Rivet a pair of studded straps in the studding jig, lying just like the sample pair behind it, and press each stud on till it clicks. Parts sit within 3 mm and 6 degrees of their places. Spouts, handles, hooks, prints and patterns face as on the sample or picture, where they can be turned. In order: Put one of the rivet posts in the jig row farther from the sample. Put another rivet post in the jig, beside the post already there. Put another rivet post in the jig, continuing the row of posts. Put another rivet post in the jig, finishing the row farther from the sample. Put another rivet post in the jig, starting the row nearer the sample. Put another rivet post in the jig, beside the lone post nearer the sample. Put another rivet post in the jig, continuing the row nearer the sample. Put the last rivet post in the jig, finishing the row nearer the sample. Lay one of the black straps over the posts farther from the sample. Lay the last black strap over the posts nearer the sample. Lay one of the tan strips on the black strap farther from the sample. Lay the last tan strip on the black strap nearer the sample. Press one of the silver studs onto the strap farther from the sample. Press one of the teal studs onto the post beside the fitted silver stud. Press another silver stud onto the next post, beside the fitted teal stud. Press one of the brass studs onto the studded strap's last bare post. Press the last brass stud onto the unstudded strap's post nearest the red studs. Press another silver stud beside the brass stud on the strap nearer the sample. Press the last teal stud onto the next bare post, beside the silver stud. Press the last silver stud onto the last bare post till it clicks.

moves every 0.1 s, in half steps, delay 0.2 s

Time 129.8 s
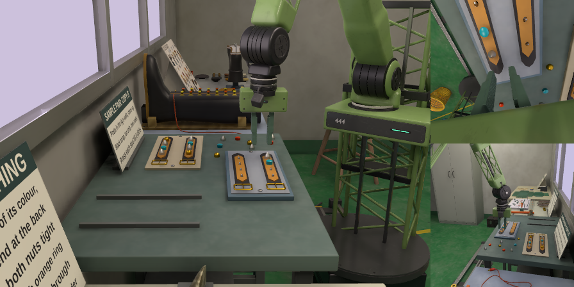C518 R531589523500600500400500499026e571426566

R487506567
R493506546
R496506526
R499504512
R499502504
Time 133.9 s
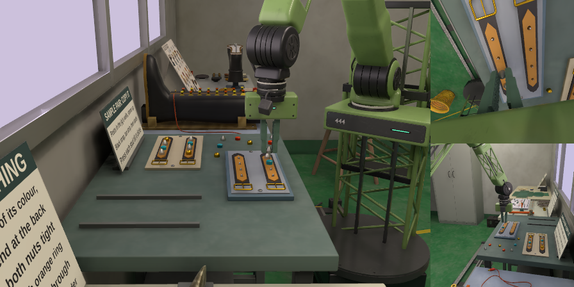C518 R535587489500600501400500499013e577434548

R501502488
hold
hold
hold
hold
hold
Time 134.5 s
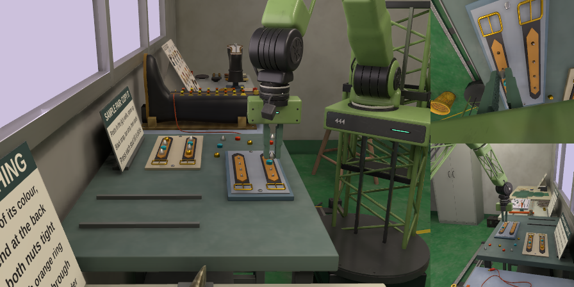C518 R535588485500600500400500499013e577435545

hold
R499508504
R500516508
R500526508
R501528504
R500526502
R500518500
R500514500
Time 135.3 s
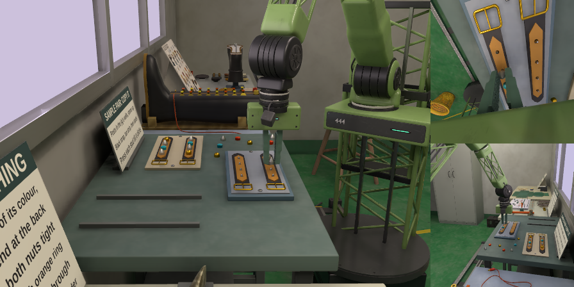C518 R535594487500600500400500499013e575438543

R500514500
R500514500
R500518500
R500518500
hold
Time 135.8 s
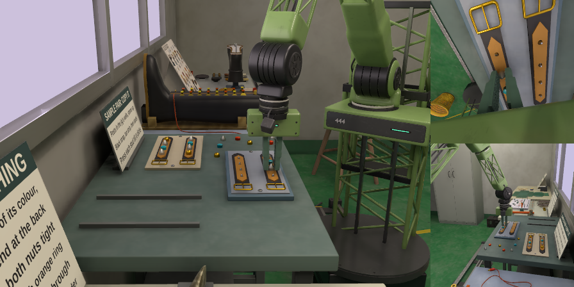C518 R535596487499600500400499499013e574439542

R500514500
R500510500
R500508500
hold
hold
R500504500
R500498500
R500494500
R500492500
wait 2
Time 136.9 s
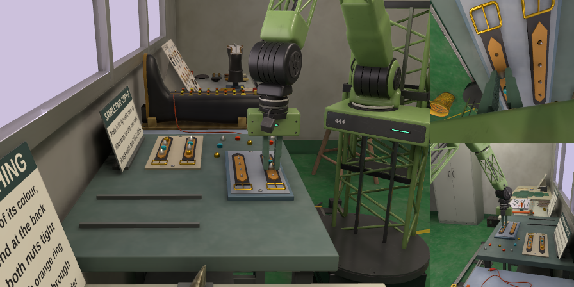C518 R535595487500600500400500499013e575439543

hold
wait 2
R500502500
R500506500500500500510
R500506500500500500507
hold
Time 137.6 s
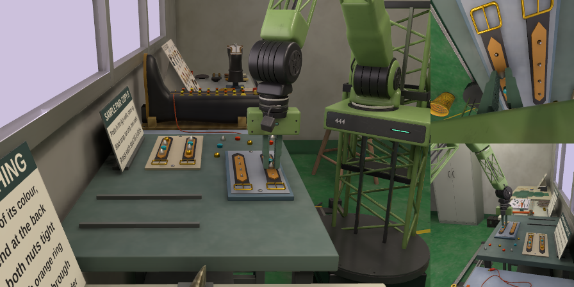C518 R535595487500600500400500499014e575439543

hold
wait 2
R500488500
R500476502500500500506
R500466510
R497468520
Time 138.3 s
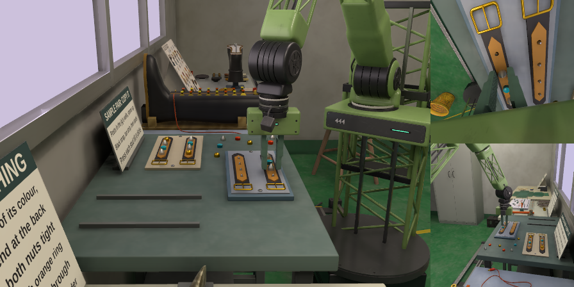C518 R535592487500600500400500499024e575438544

R495480544
R491494570
R487500592
R487500602
R487498608
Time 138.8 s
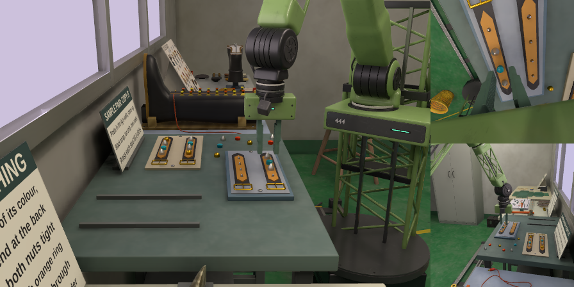C518 R533589501500600500400500499026e575431554

R487500610
R487500608
R487500608
R486502604
R488502596
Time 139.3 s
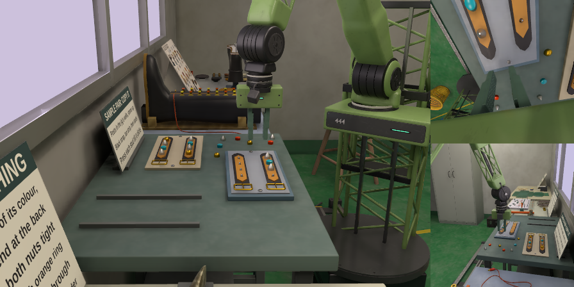C518 R529589533500600500400500499026e570424569

R491504578
R493506562
R494508542
R496506524
R500504510
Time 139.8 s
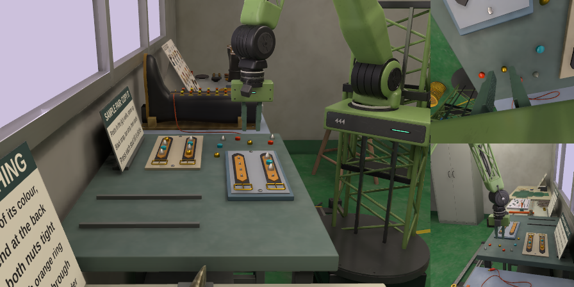C518 R527590549500600500400500499026e566422580

R499502504
hold
hold
hold
R500510500
R500522500
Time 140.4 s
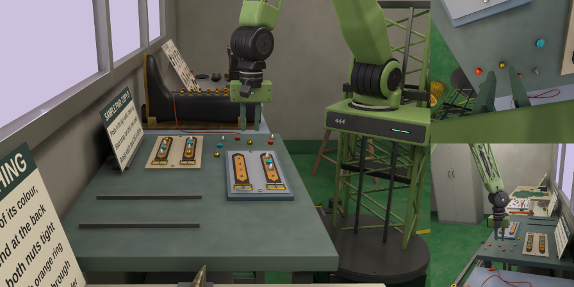C518 R527591551500600500400500499026e565422580

R500536500
R500544500
R500538500
R500524500
R500510500
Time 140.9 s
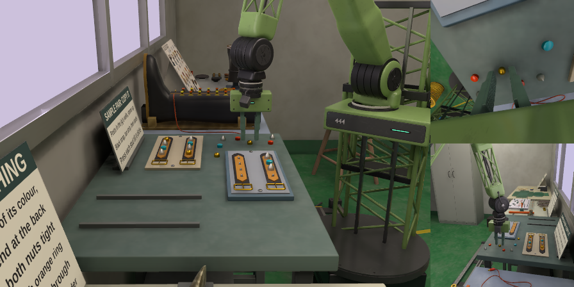C518 R527600551500600500400500499026e559428575

R500504500
hold
R500500500500500500474
hold
hold
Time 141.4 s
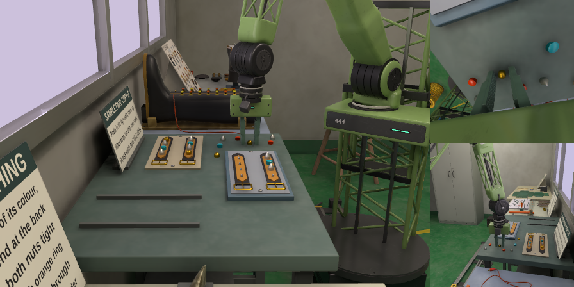C518 R527601551500600500400500499020e558429575

hold
hold
hold
hold
hold
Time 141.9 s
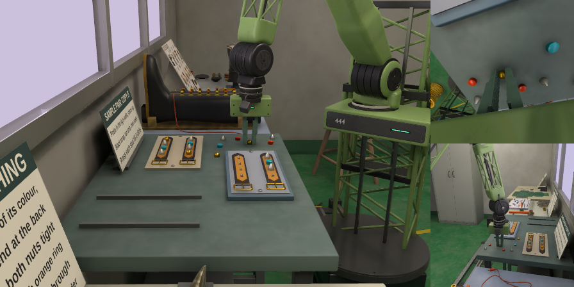C518 R527601551500600500400500499013e558429575

R500488500
R500474500
R501452494
R502440484
R506446460
R506464434
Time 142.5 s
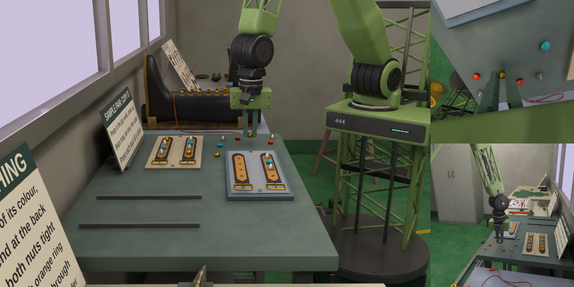C518 R527592549499600500400499499013e564423578

R509484407
R512494396
R511502391
R511502391
R511500391
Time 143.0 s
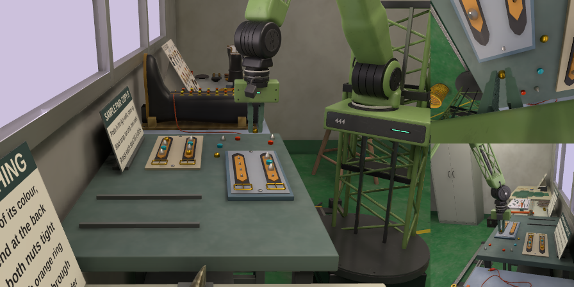C518 R530587526500600501400500499013e571424568

R513500390
R513502390
R513500392
R511502398
R510502403
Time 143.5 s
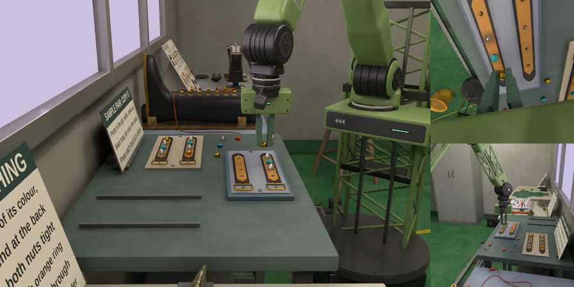C518 R533587497500600501400500499013e576432552

R508504419
R505504437
R504504458
R502504474
hold
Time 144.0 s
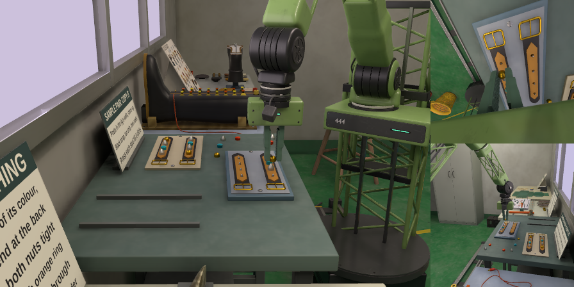C518 R535588477500600501400500499013e578438541

hold
R500500500
hold
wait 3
R501508504
R500516508
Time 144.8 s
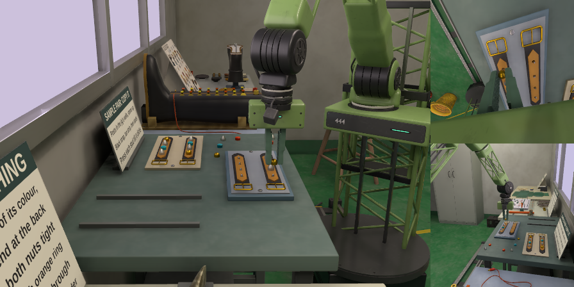C518 R535588476500600500400500499013e578439540

R500526508
R500528506
R501524504
R500518502
R500514500
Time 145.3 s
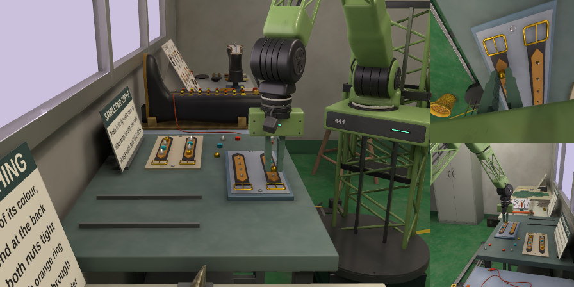C518 R535594477500600500400500499013e576441539

R500516500
R500514500
R500518500
R500518500
hold
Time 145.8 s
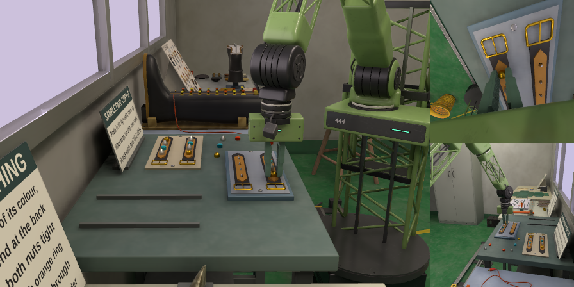C518 R535596477500600500400500499013e575442538

R500512500
R500508500
hold
hold
R500502500
R500498500
R500494500
R500492500
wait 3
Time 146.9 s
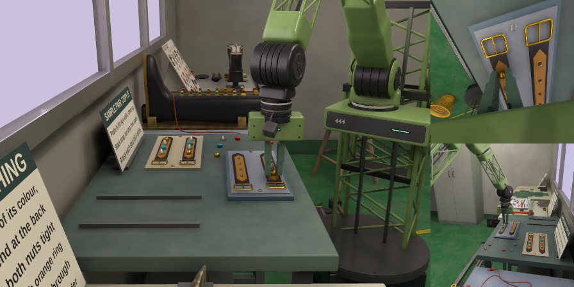C518 R535595477500600500400500499013e576442538

R500498500
hold
hold
hold
R500504500
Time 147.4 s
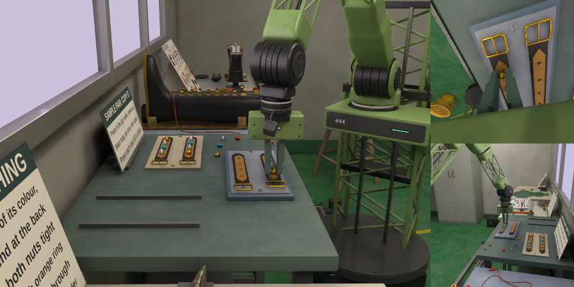C518 R535595477500600500400500499013e576442538

R500506500500500500510
R500506500500500500507
hold
hold
hold
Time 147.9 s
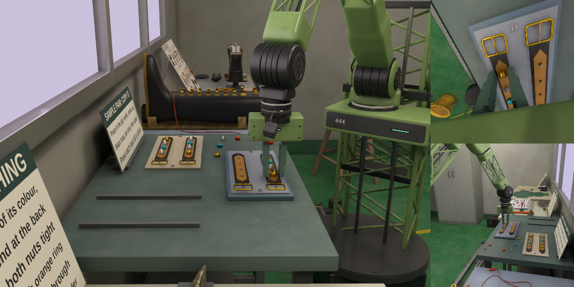C518 R535596477500600500400500499020e575442538

hold
R500490500
R498478500500500500506
R497468503500502500500
R493468513500508500500
R480478530500526500500
R468492548500544500500
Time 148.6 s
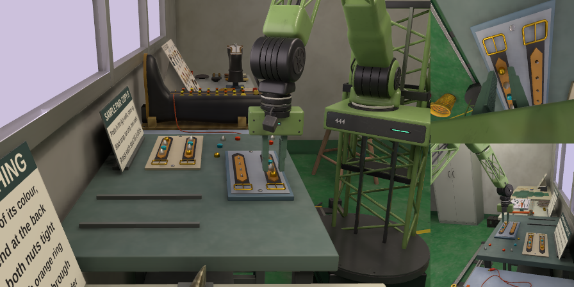C518 R535591478500600500400500500026e577439541

R455500565500560500500
R450500576500570500500
R447500582500574500500
R445500581500574500500
R444500583500574500500
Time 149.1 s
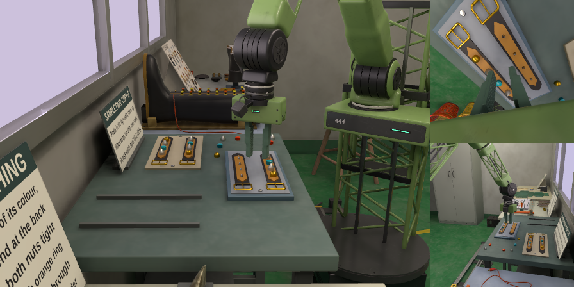C518 R524589493500600500412500548026e569435552

R447500582500574500500
R450502576500572500500
R452502570500566500500
R461506558502554500500
R470508546502542500500
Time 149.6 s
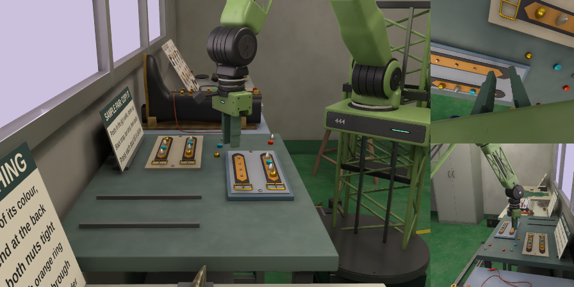C518 R510589514500600500461500592026e560433564

R480508530500528500500
R487506517500516500500
R496502507
R500502502500502500500
hold
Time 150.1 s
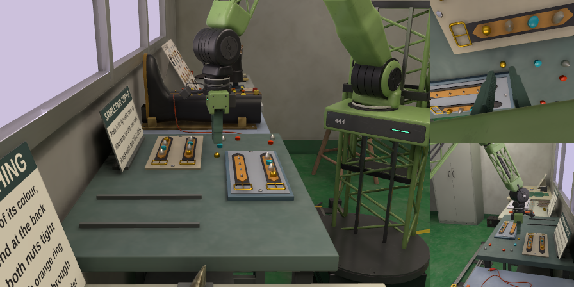C518 R504591524500600500490500599026e556434567

hold
hold
R500510500
R500522500
R500536500
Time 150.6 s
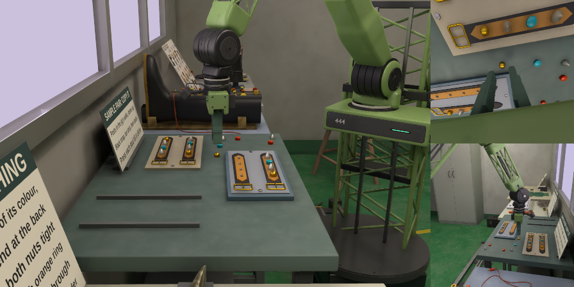C518 R504591524500600500490500600026e556434567

R500542500
R500536500
R500524500
R500510500
R500506500
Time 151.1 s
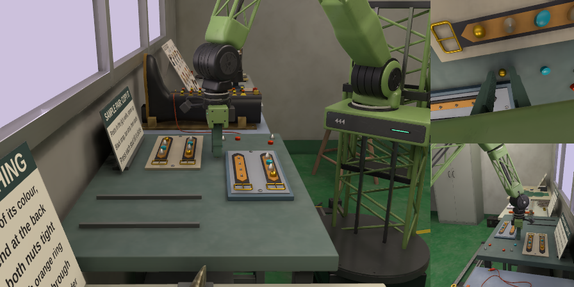C518 R504600524500600500490500600026e551439564

hold
R500500500500500500474
hold
hold
hold
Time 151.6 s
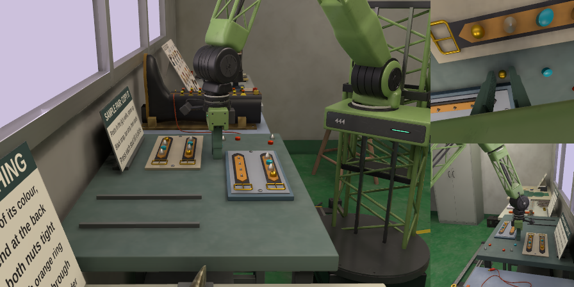C518 R504601524500600500490500600019e551440563

hold
hold
hold
hold
R500490500
R500478500
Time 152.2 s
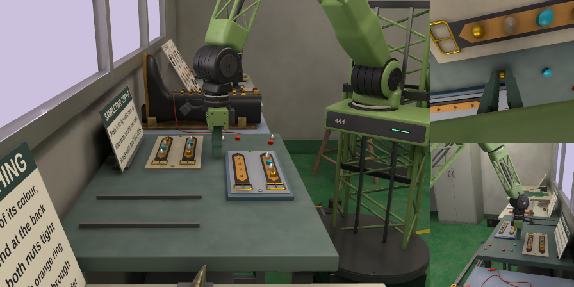C518 R504601524500600500490500600014e551440563

R502458499
R506444493
R514444479
R524458463
R534478447
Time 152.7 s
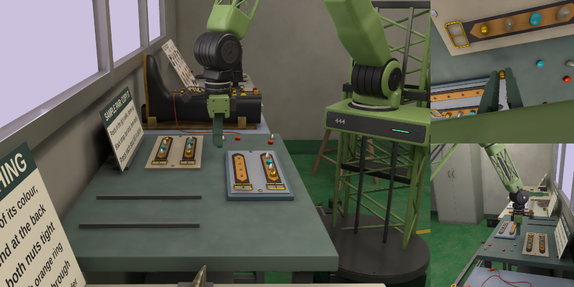C518 R505590522500600500490500600014e557433567

R540494440
R536504445
R530506456
R520504470
R511504482
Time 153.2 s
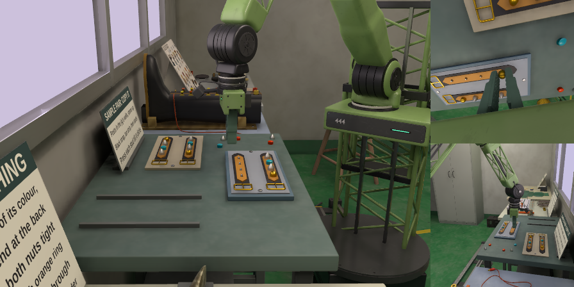C518 R514588508500600500490500600014e564433559

R504502491
hold
hold
hold
hold
hold
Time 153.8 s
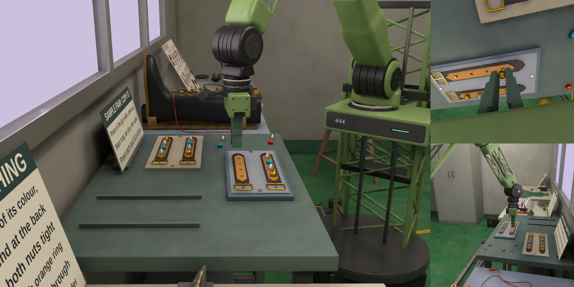C518 R516588506500600500490500600014e565434558

hold
R504508501
R508518502
R508526502
R506526500
R504522499
R502518500
R500516502
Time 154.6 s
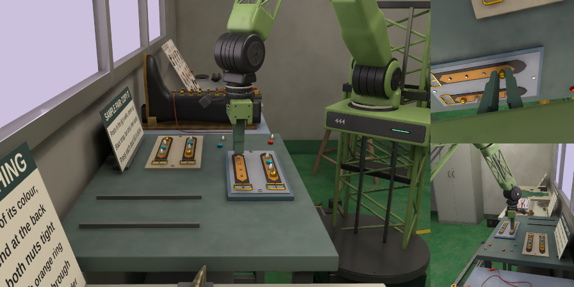C518 R518593506500600500490500600014e563436555

R500516500
R500514500
R500518500
R500518500
hold
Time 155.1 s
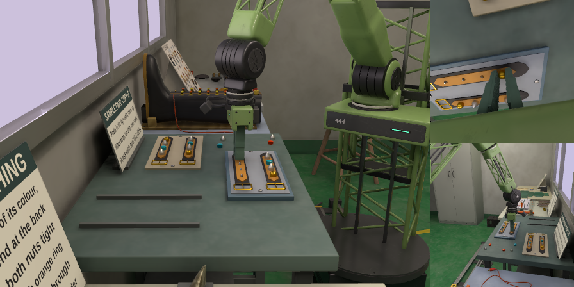C518 R518596506500600500490500600014e562438554

R500512500
R500508500
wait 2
R500502500
R500498500
R500494500
R500492500
R500494500
hold
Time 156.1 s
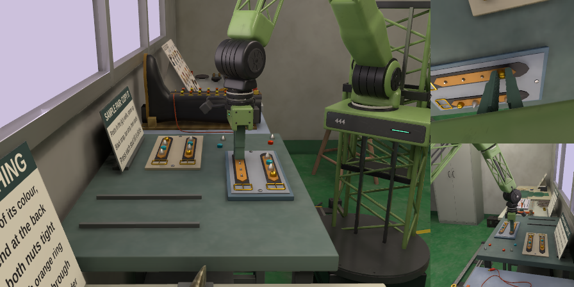C518 R518595506500600500490500600014e563437555

hold
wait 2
R500504500
R500506500500500500510
R500506500500500500508
hold
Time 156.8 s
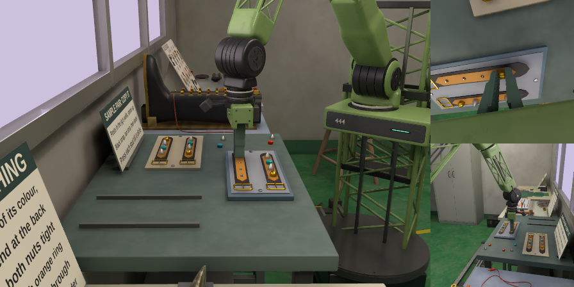C518 R518595506500600500490500600015e563437554

hold
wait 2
R500492500
R500482500
R500468500
R500460500
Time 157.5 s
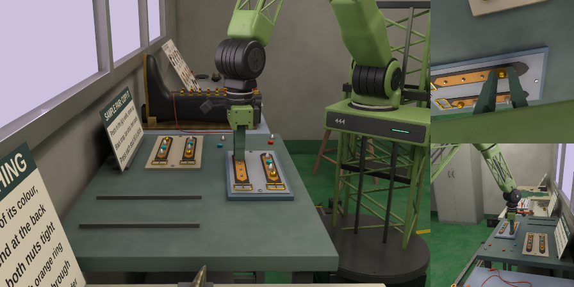C518 R518595506500600500490500600022e563436555

R500456500
R500462500
R500474500
R498484500
R498492500
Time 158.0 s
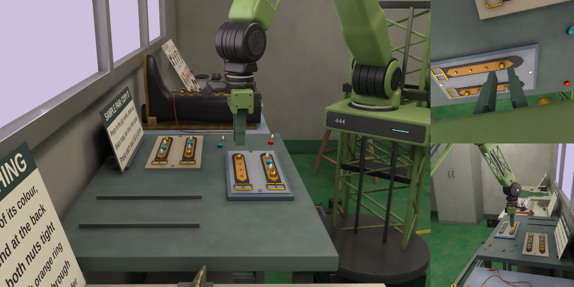C518 R518584506500600500490500600022e567431560

hold
hold
B499500500
B493495500
B484487500
B478482500
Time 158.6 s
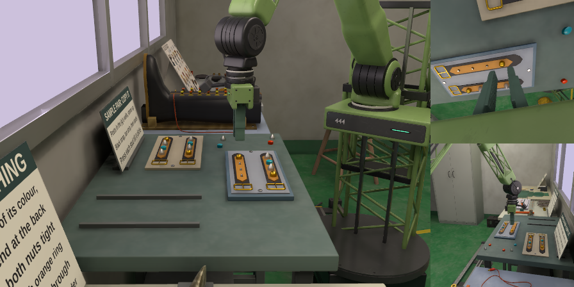C518 R518583507500600500490500600022e568431561

B482485500
B492493501
hold
hold
hold
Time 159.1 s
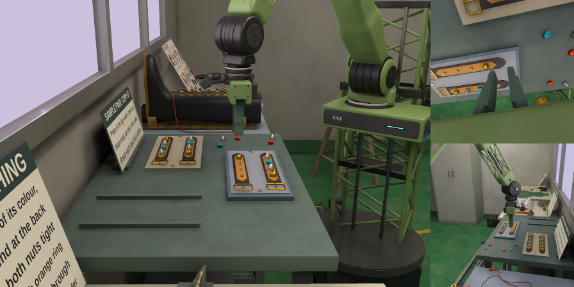C518 R518583516500600500490500600022e568431570

hold
hold
R498502510500500500504
R495502521
R492504539
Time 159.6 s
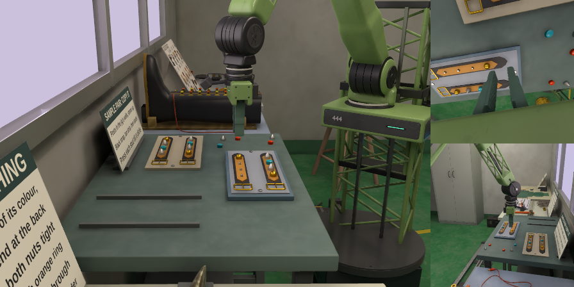C518 R517584517500600500490500600025e567431570

R488508557
R483512576
R480512590
R480512596
R481512594
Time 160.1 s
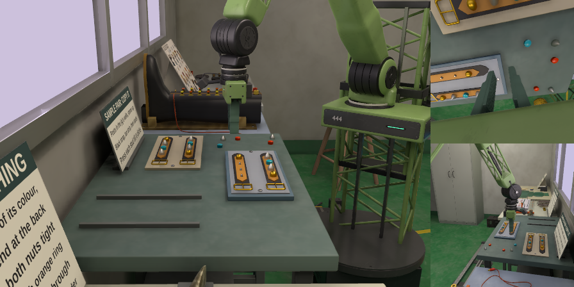C518 R514586533500600500490500600026e563428578

R483512586
R485512577
R488512565
R490512549
R492510531
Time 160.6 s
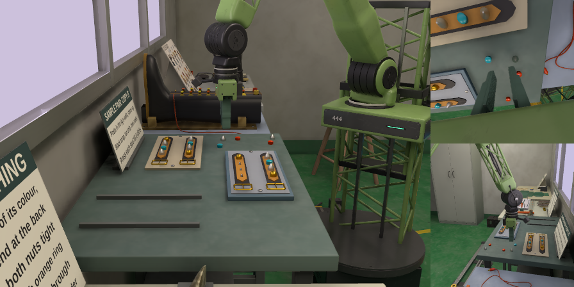C518 R509589555500600500490500600026e558426589

R495508519
hold
hold
hold
hold
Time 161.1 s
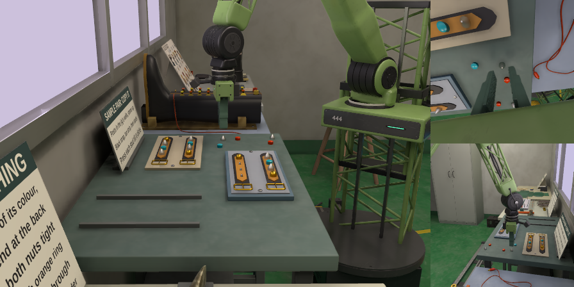C518 R508590559500600500490500600026e556427592

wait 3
R500510500
R500524500
R500538500
R500542500
R500536500
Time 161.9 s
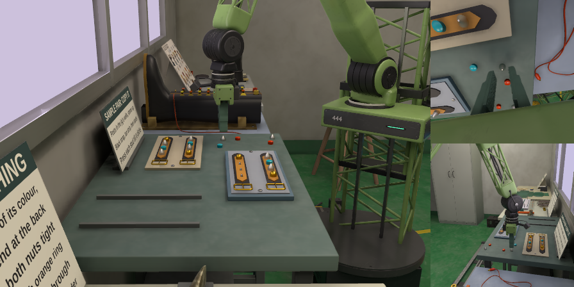C518 R508595559500600500490500600026e553429590

R500524500
R500510500
hold
R500502500
R500500500500500500474
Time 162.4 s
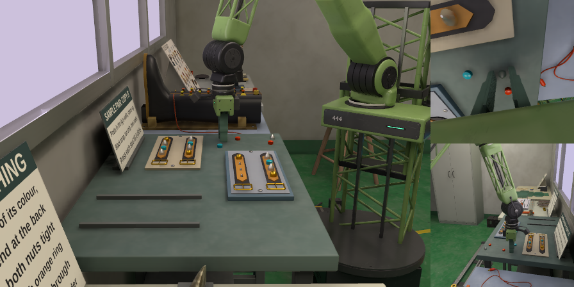C518 R508601559500600500490500600026e549433587

hold
hold
hold
hold
hold
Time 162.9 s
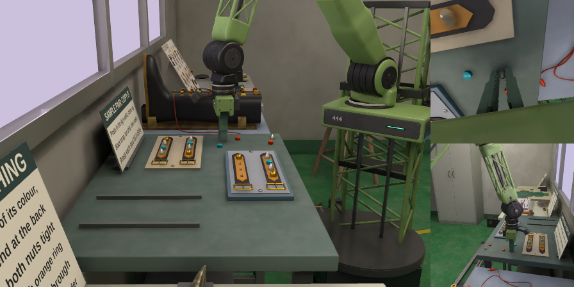C518 R508601559500600500490500600014e549433587

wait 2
R500490500
R500474498
R501452494
R502438484
R506446460
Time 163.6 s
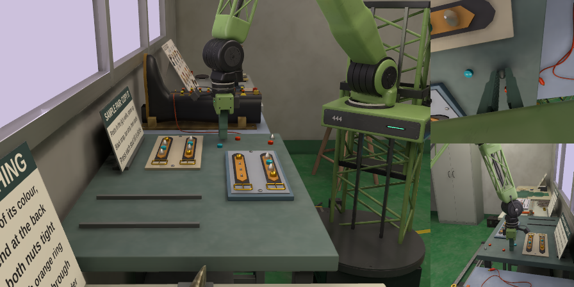C518 R508595559500600500490500600014e553430589

R508464434
R510484410
R512494396
R513502390
R513502392
